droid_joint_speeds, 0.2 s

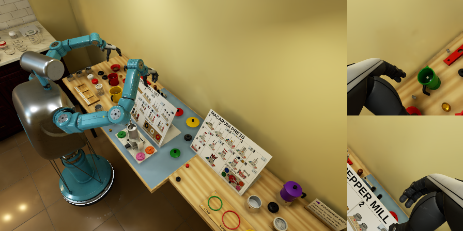R joints 116 46 -69 80 80 -90 23, 599 -287 324, 0 0 -100, 99 17 0, 44, tips 15 17 124, 24 76 125, 6 76 125. L joints 111 48 -89 83 73 -71 40, 645 299 193, 0 0 -100, -100 -4 0, 96, tips 15 12 123, 24 -106 124, 7 -106 126. Torso joints 255. Base. Camera 37 -1190 1199, 42 51 -75, 77 -64 0

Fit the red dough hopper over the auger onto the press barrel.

[0.00, 0.00, 0.00, 0.00, 0.00, 0.00, 0.00, 0.54, 0.000, 0.000, 0.000, 0.000, 0.000, 0.000, 0.000, 0.000, 0.000, -0.03, 0.02, 0.00, -0.01, -0.01, 0.03, -0.02, 0.00, 0.000, 0.000, 0.000, 0.000, 0.000, 0.000, 0.000, 0.000, 0.000, 0.000, 0.000, 0.000, 0.00]
